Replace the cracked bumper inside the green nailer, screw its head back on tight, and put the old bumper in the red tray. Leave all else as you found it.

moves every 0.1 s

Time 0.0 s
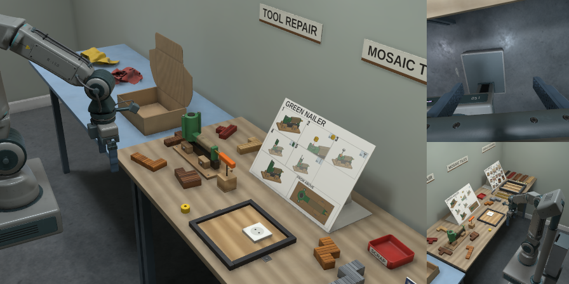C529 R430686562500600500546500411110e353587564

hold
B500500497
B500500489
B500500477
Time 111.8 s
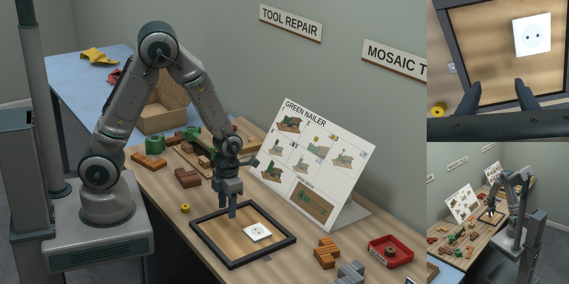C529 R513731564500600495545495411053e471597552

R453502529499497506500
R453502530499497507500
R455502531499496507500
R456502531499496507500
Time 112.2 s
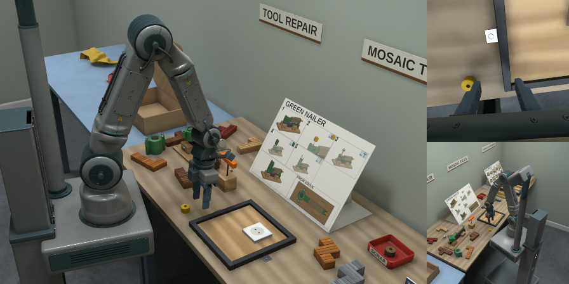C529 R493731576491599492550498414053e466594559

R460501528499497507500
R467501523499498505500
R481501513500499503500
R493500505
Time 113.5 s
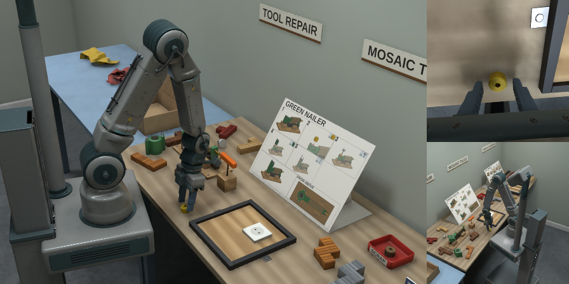C529 R482743585485598491553500415047e475601570

R500508499
hold
R500500500
R500500500500500500460
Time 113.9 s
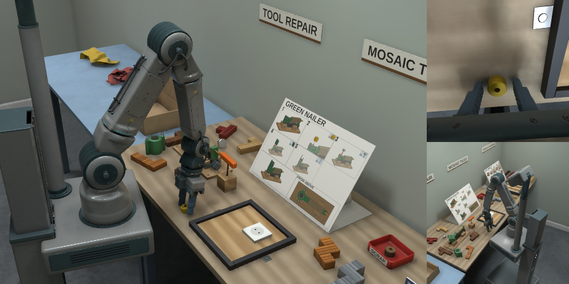C529 R482745585485599491553500415047e477602571

R500500500500500500460
R500500500500500500472
hold
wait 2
R500485500
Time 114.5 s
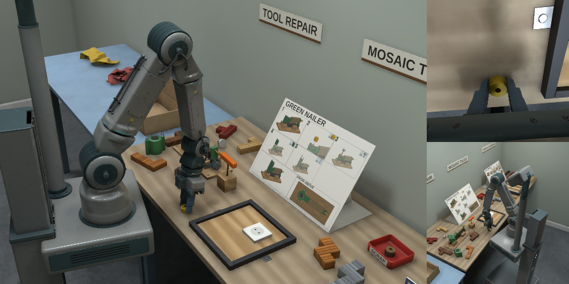C529 R482744585485598491553500415028e477602571

R500471503
R500466515
R500469531
R501476545
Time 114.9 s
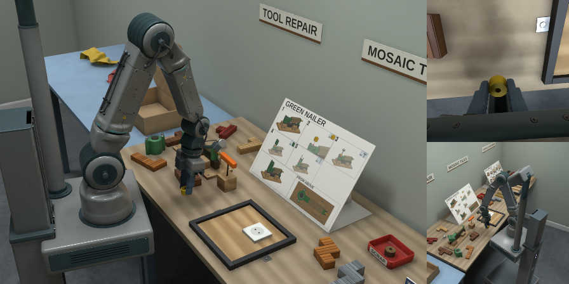C529 R482730594486599491553500415028e465595567

R501484551
R502488553
R502489554
R501489553
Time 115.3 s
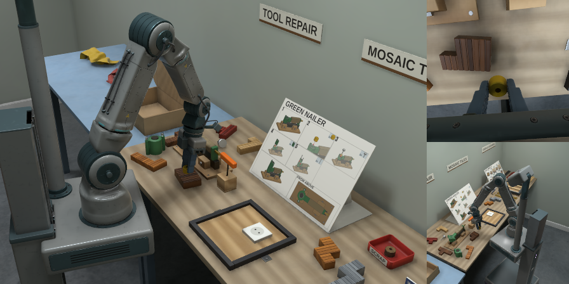C529 R482725617485598491553500415028e465597575

R501489553
R501489553
R501489553e509513522
R501489553
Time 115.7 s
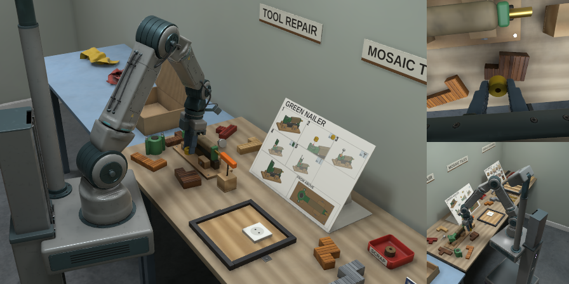C529 R482720641485598491553500415028e468602584

R502489553500499500500
R501490554
R501491554
R501493553
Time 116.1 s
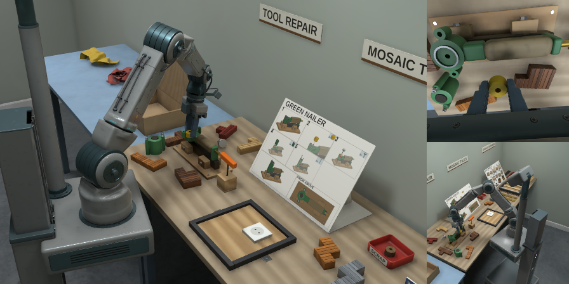C529 R482715664485598490553500415028e470610597

R501496552
R501498547
R501499539
R501500522
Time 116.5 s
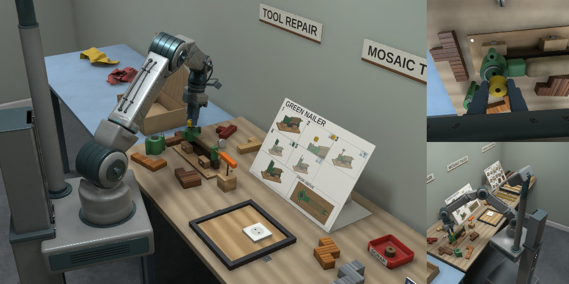C529 R482715683485598490553500415028e471621610

hold
hold
hold
R500505500
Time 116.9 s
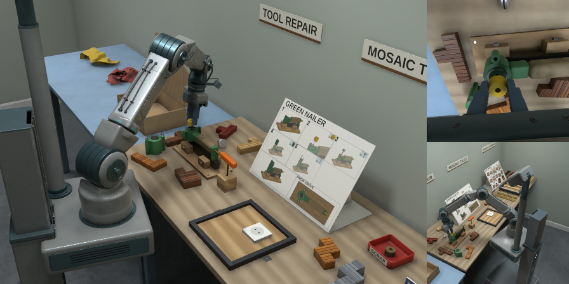C529 R482715683485598491553500415028e471622611

R500510500501500499500
R500511499
R500508499
R500508500
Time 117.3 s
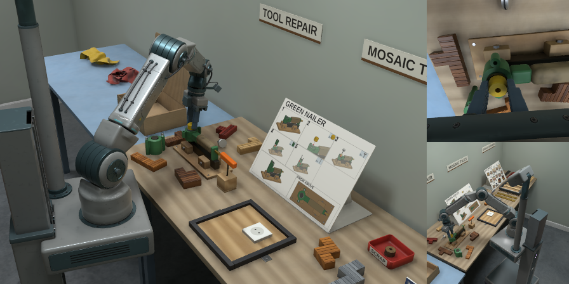C529 R482719683486599492553500415028e472622611

R500509500
R500509499
R500506499
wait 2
R500503499
R500501499499500500522
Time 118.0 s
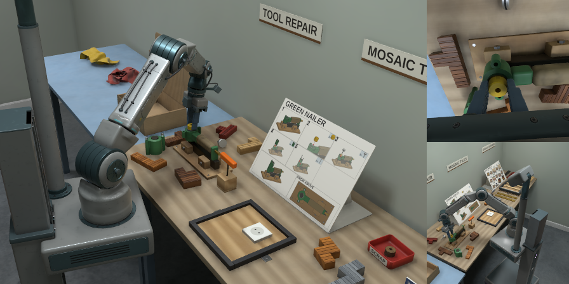C529 R482720684486599492553500415028e472623612

R500500499
R500500500500500500500
hold
hold
hold
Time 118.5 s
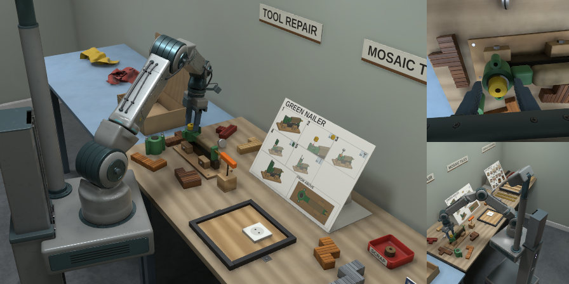C529 R482720683486599491553500415050e472623612

R500489499
R501479500500501500500
R503479501502508500500
R505487502503514500503
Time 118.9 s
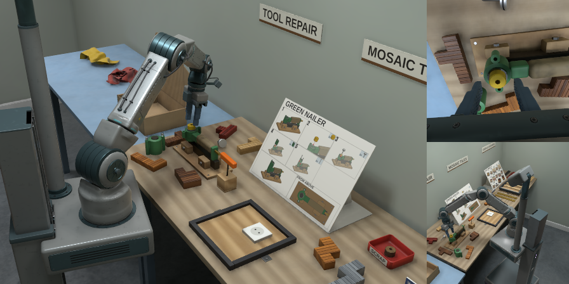C529 R482713684485599493549501413050e471620610

R509492503504517500500
R512495504504518501500
R514498504504518501500
R515499505504518501500
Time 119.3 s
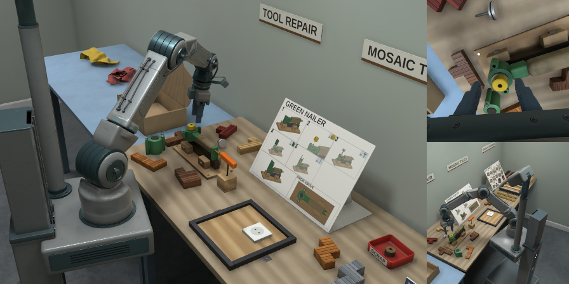C529 R487711685484599503525507403053e471618607

R516500505504518502500
R517501505504518502500
R517502505504517503500
R517501505504517503503
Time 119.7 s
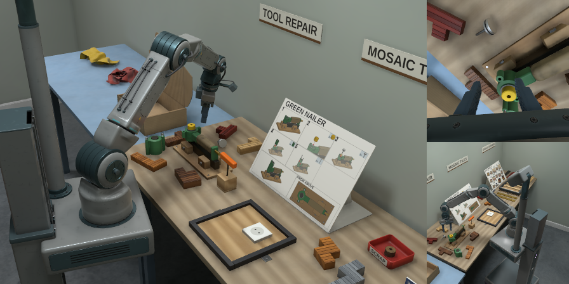C529 R494711688482598513498512401053e474619606

R517502505504517504500
R517502505503517504500e511505496
R517503505503517504500
R516503505504517505500
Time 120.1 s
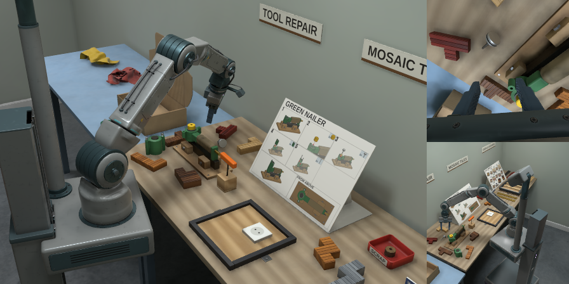C529 R502712690481596522471516406056e478621605

R515505504504517505500
R512508504503517506503
R509511503503517506500
R507513503504517506500
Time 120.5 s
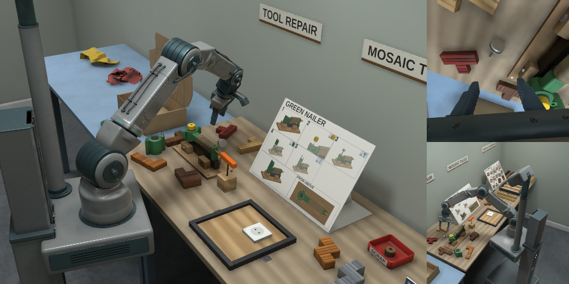C529 R507716692480593532447517417059e482623604

R506514503504516507500
R505515503503516508500
R504516502503516508500
R503516502503516508503
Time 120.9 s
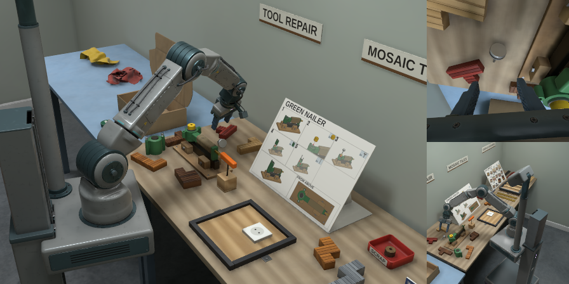C529 R509722694478588541426513434059e485626603

R503515502503516508500
R504516502503515509500
R503517502503515510500
R503515502503514509500
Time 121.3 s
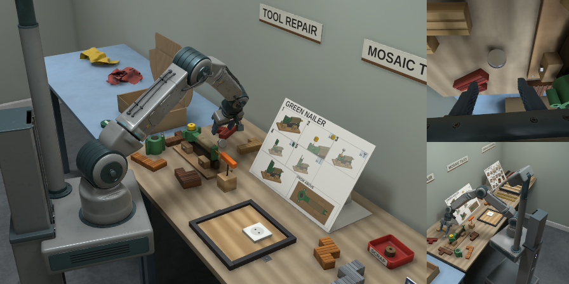C529 R511729695477584550412504453062e490630602

R502509501502509505500
hold
R499500499
hold
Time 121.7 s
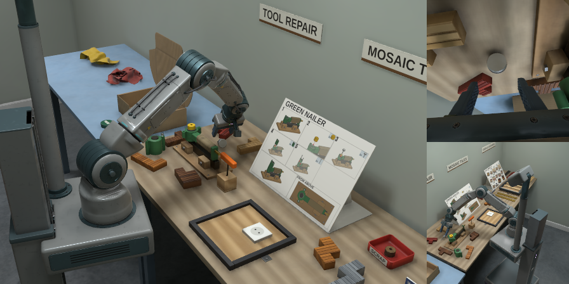C529 R511732695478582553408500461062e492631601

R500502500
R500512500500499500500
R499522499500499500490
R499525499
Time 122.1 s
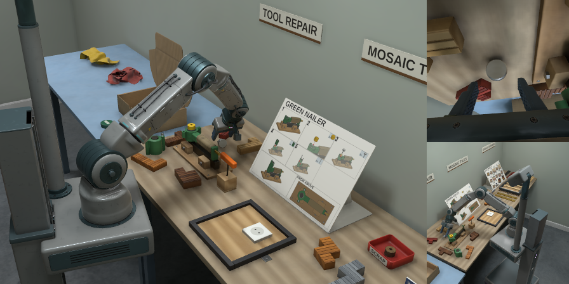C529 R511737695477582553408500460054e493634602

R499522499
R500515500
R500508500
hold
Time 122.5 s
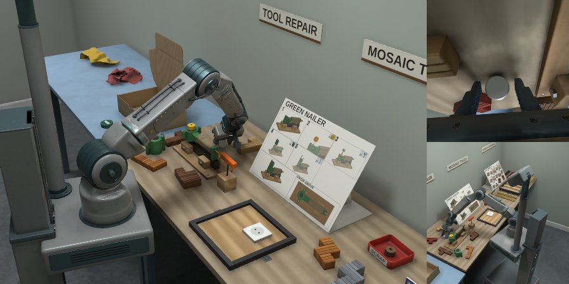C529 R511744695477582553408500460052e496639603

hold
R500500500500500500460
R500501500500500501460
R500500500500499500460
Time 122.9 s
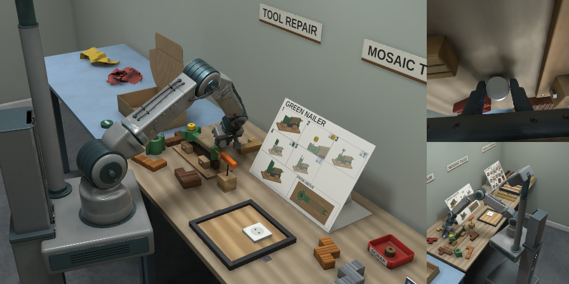C529 R511744695477582553408500460034e496639603

R500500499500500500490
R500500500500500500490
R500500500500500500490
hold
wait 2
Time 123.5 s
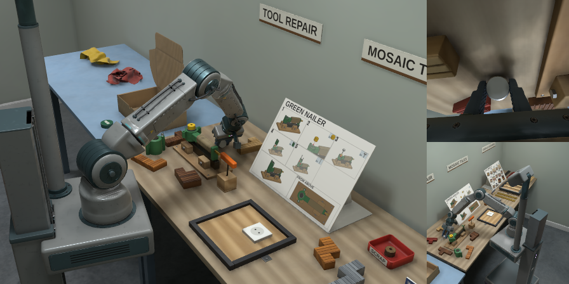C529 R511744695477582553409500460034e496639603

hold
R500488500
R500476499500499499500
R501471499498496493500
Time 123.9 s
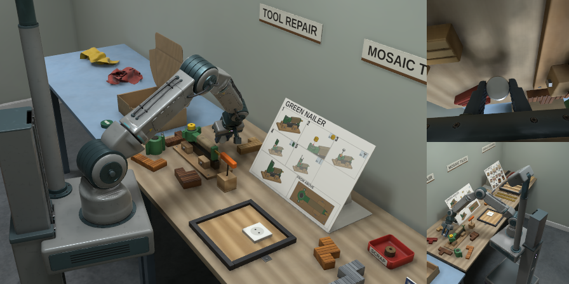C529 R511737694478582552409502458034e494636602

R501474498495493487500
R501475499493492485500
R501475498493492485500
R502474498493491485500
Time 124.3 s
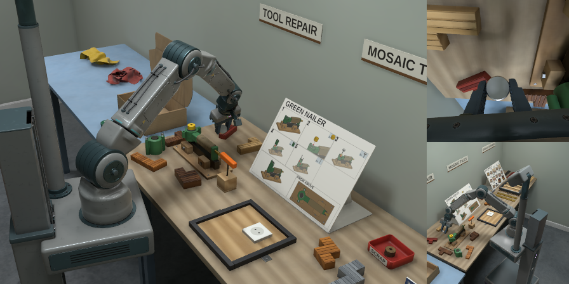C529 R512727694491590543417517447034e482625605

R501474498492491485500
R500475498492491485500
R498476497492491485500
R496478496491490486500
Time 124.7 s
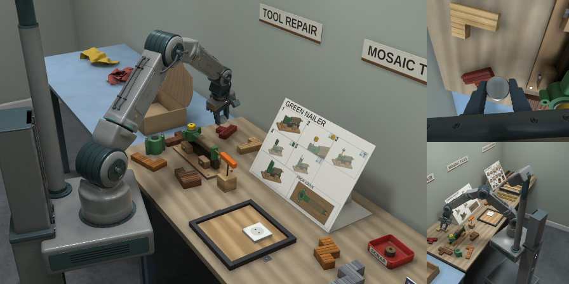C529 R511716693507594532431527433034e469618608

R493480496490490487500
R490483496490491487500
R487485495490491487500
R484487494490490487500
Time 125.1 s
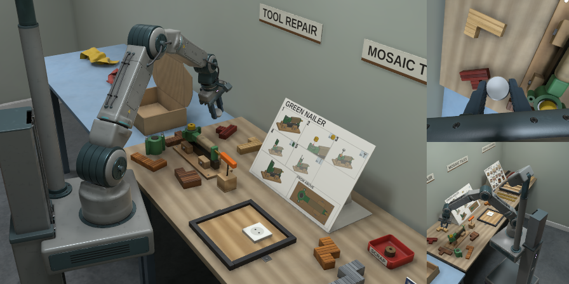C529 R506709690522595520447529420034e457613610

R481489494489490488500
R479490494488491488500
R478492494488491488500
R478493494488491489500
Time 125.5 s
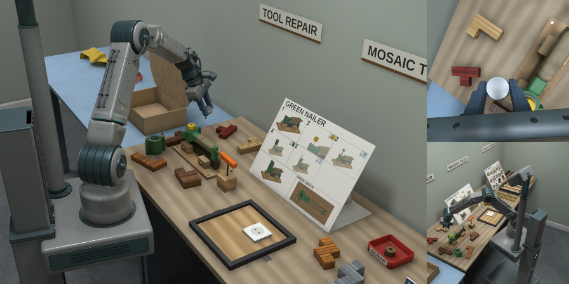C529 R497705688537593509465523409034e444610612

R478494493487491489500e478498502
R477495493487491490500e479500503
R477497494487491490500
R476498494486492490500
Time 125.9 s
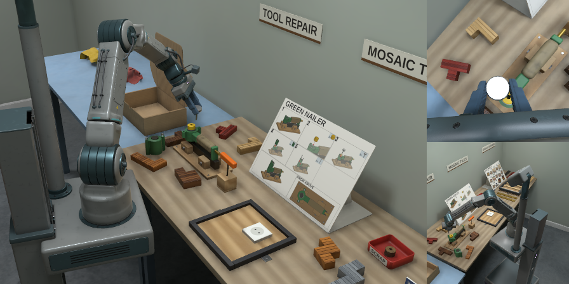C529 R488703685551586497480509402034e434610613

R478499494487493491500
R487499496492495495500
hold
R501500499
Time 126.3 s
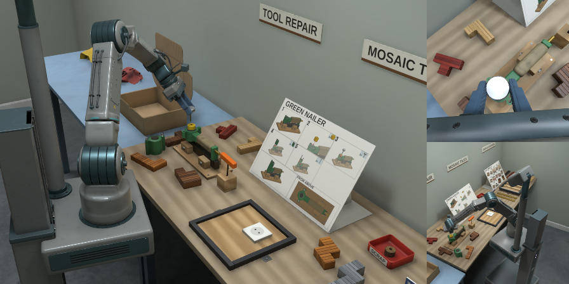C529 R483703683557582492486500401034e429611615

R500500500
hold
hold
R500505500
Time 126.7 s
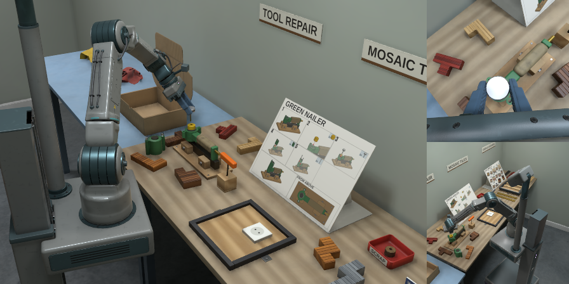C529 R483703683557582492486500401034e429611615

R500511500499500500500
R500515500
R500516500
R500520500
